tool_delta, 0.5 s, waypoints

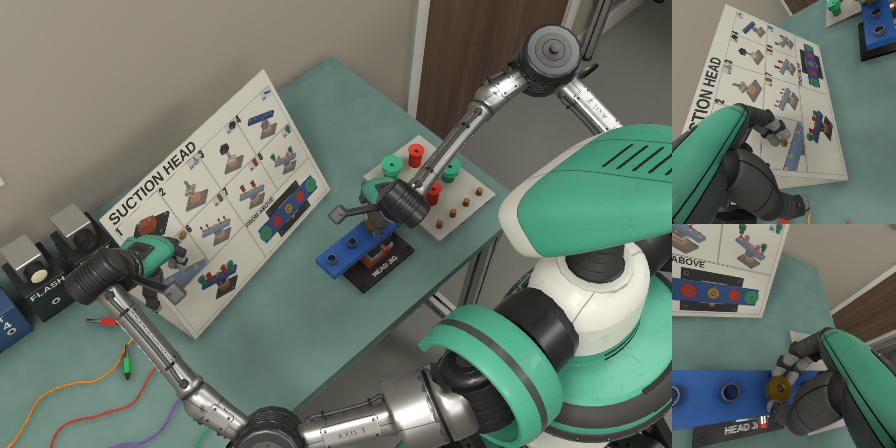R 63 1128 763, 0 100 -1, -21 1 98, 22, tips 14 27 124, 24 64 126, 5 64 124, -10 42 56, -22 41 51. L -280 1046 589, -1 100 1, -29 0 -96, 65, tips 15 -7 125, 24 -87 126, 7 -87 125, -10 -41 66, -21 -39 59. Base. Camera 2099, 0 83 56, 100 1 0

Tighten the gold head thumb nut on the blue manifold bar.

R501499500499499591486t506516496i498490497m501494499r500501499l500500499 L500500501500500500501t500500500i500500500m500500500l500500500 B500500500
